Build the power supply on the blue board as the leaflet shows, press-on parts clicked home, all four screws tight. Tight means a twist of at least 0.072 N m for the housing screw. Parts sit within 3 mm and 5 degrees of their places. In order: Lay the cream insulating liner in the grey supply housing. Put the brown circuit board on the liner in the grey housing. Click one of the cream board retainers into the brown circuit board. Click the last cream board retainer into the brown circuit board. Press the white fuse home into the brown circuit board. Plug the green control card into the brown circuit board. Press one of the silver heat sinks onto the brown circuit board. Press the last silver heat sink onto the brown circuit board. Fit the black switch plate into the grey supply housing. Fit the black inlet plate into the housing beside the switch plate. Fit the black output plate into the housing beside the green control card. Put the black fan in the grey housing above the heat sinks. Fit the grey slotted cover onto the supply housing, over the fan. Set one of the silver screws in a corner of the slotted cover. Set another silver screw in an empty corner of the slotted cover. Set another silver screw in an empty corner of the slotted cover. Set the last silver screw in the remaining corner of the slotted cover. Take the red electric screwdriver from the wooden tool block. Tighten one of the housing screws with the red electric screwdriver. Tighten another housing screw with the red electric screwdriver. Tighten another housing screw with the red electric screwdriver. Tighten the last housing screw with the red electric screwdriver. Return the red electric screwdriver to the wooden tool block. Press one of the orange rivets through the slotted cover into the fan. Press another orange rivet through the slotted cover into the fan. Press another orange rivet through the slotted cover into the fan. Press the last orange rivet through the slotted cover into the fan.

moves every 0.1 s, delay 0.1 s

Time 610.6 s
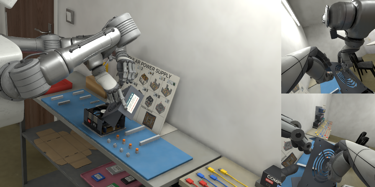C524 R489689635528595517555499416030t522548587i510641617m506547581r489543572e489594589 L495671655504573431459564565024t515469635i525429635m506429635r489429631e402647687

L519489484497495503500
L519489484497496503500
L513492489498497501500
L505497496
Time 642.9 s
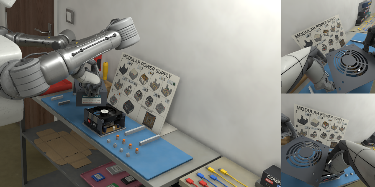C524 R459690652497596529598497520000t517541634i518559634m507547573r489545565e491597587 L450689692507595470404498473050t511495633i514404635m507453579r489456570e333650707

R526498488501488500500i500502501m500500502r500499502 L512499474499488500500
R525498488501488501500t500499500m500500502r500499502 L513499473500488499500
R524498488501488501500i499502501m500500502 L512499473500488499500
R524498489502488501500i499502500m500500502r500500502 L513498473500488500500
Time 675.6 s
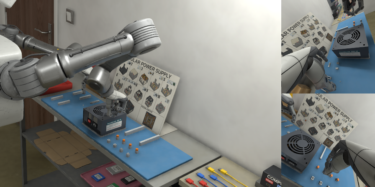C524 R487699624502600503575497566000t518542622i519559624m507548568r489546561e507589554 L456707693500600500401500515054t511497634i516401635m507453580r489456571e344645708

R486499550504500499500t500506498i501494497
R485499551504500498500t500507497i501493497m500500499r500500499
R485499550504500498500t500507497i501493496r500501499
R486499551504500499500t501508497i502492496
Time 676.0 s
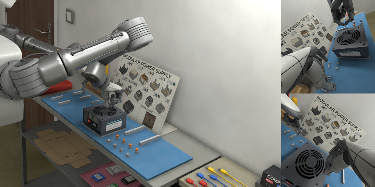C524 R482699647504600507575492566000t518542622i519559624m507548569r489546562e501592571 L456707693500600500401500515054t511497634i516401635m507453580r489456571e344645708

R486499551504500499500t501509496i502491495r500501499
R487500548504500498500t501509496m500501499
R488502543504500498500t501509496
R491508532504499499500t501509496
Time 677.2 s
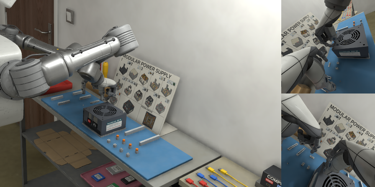C524 R475705675506599514574486565000t518542623i519560624m507548569r489546561e489605593 L456707693500600500401500515054t511497634i516401635m507453580r489456571e344645708

R500500498
R500502498
R500503499
R500502499
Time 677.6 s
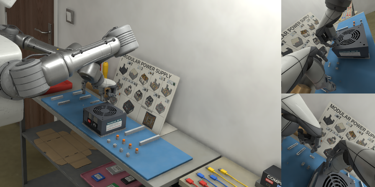C524 R476706675506599514574486565000t518542622i519560625m507548570r489546562e490605593 L456707693500600500401500515054t511497634i516401635m507453580r489456571e344645708

R500502499
R500502498
R500502498
R500502498
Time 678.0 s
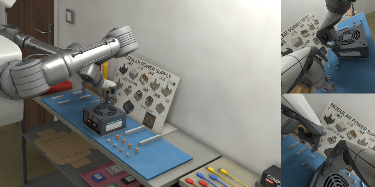C524 R476707675506599514574486565000t518542622i519559624m507548570r489546562e489607593 L456707693500600500401500515054t511497634i516401635m507453580r489456571e344645708

hold
Rt501506498i501495497
Rt501507498i501494497m500500499
Ri501493496r500500499
Rt501508497i502492496m500501498
Rt501504499i501496498m500500499
Rt500500499i500501500m500500501r500500501
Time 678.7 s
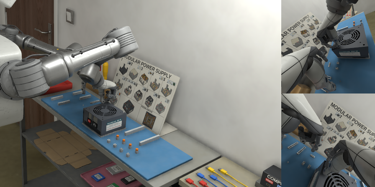C524 R476708675506599514574486565000t518542622i519559624m507548569r489546562e489607593 L456707693500600500401500515054t511497634i516401635m507453580r489456571e344645708

Rt500499500r500500501
Rt500499500
Rt500499500i500502500
Rt500498500i500502500
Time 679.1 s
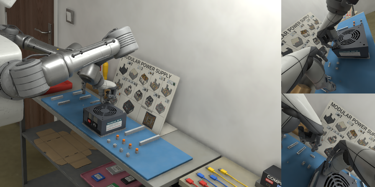C524 R476708675506599514574486565000t518541622i519560624m507548570r489546562e489607593 L456707693500600500401500515054t511497634i516401635m507453580r489456571e344645708

Rt499494500i499506500m500500501
Rt499494500i499506500m500499505r500498504
Rm500500506r500498506
Rm500500506r500498507
R500496498m500500502
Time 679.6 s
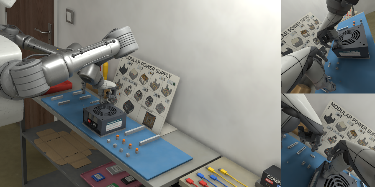C524 R476708675506599514574486565006t517535622i519567624m507547574r489544566e489607593 L456707693500600500401500515054t511497634i516401635m507453580r489456571e344645708

R500491498m500500502r500500503
R500485499m500500502
R499480499r500500501e498486498
R499482498m500500502
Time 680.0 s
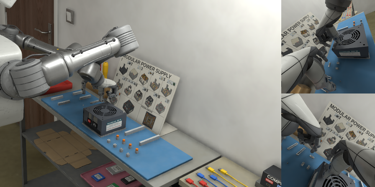C524 R476705675506599514574486565007t517534622i518567624m507547578r489544571e490605592 L456707693500600500401500515054t511497634i516401635m507453580r489456571e344645708

R500490498
hold
hold
hold
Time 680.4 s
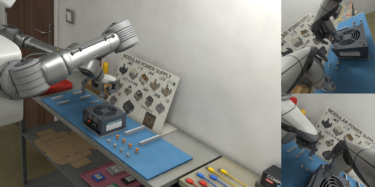C524 R476700675506599514574486565007t517534622i518567624m507547580r489544571e489601592 L456707693500600500401500515054t511497634i516401635m507453580r489456571e344645708

R507502478499500500500t500499500i500501500
R514504457498501501500
R517506446498501502500
R517506445497500502500
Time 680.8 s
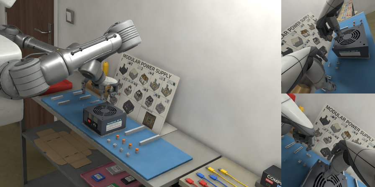C524 R478701667506599513575487565008t517534622i519568624m507547580r489544571e493600587 L456707693500600500401500515054t511497634i516401635m507453580r489456571e344645708

R518507446496500501500
R517506448496500501500
R517506448497500501500
R517506448497500501500e517495465
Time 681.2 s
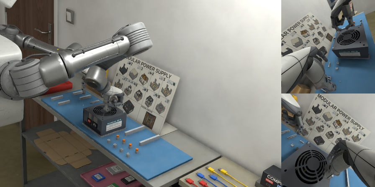C524 R485704645504600509575491566008t517533622i519568624m507547580r489544571e502597572 L456707693500600500401500515054t511497634i516401635m507453580r489456571e344645708

R517507447496500501500e516496464
R517507447496500501500e515497463
R517507447497500501500e514497460
R517507448497501501500
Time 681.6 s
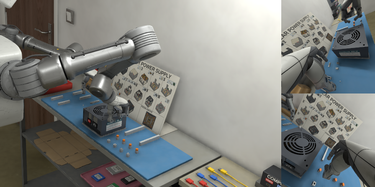C524 R491707623502600505575495566008t517533622i519568624m507547580r489544571e509596556 L456707693500600500401500515054t511497634i516401635m507453580r489456571e344645708

R515507454497501501500
R512510461497500501500
R508516472498500501500
R505521483
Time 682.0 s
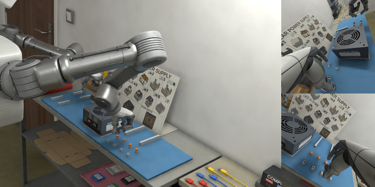C524 R497711603500600501575499566008t517533622i519568624m507547580r489544571e512596540 L456707693500600500401500515054t511497634i516401635m507453580r489456571e344645708

R502525492
R500525497
R499515499e501512510
Re499503508
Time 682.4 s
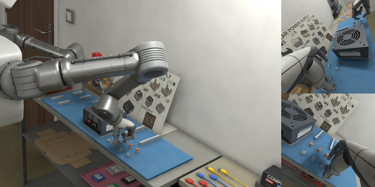C524 R498721599500600500575500566008t517533622i519568624m507547580r489544571e515604538 L456707693500600500401500515054t511497634i516401635m507453580r489456571e344645708

R499499500
hold
hold
hold
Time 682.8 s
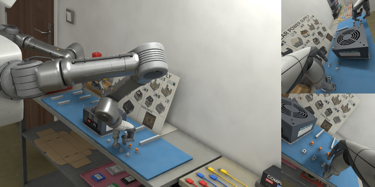C524 R498722599500600500575500566008t517533622i519568624m507547580r489544571e515605540 L456707693500600500401500515054t511497634i516401635m507453580r489456571e344645708

hold
hold
R499499500
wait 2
R499499499
hold
R499500499
R499505500
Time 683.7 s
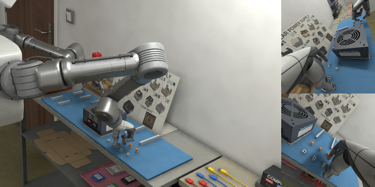C524 R498722599500600500575500566008t517533622i519568624m507547580r489544571e515605540 L456707693500600500401500515054t511497634i516401635m507453580r489456571e344645708

R499510500499500500500
R499511499
R499510499
hold
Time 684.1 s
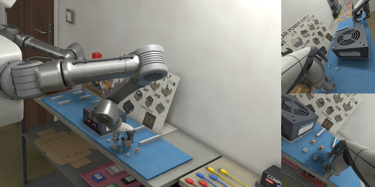C524 R498726599500600499575500566008t517533622i519568624m507547580r489544571e515608542 L456707693500600500401500515054t511497634i516401635m507453580r489456571e344645708

R499501499
hold
hold
Rt500501500i500498500
